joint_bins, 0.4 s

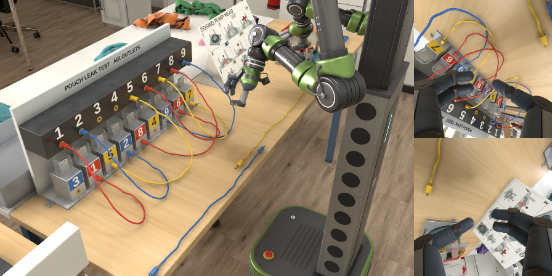R joints -11 -33 135 -27 -111 -27, 305 -250 201, 48 -7 -88, 71 61 34, 28, tips 0 -23 129, 12 22 130, -12 22 130. L joints -28 -34 134 -31 -112 -14, 307 215 202, 56 11 -82, -63 70 -33, 28, tips 0 23 130, 12 -22 131, -12 -22 131. Torso joints 827. Base. Camera -337 1345 971, 45 -68 -58, -85 -53 -2

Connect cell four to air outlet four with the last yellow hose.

152 128 102 138 128 160 57 128 128 128 128 128 128 128 128 128 154 128 105 153 126 164 57 128 128 128 128 128 128 128 128 128 128 128 128 128
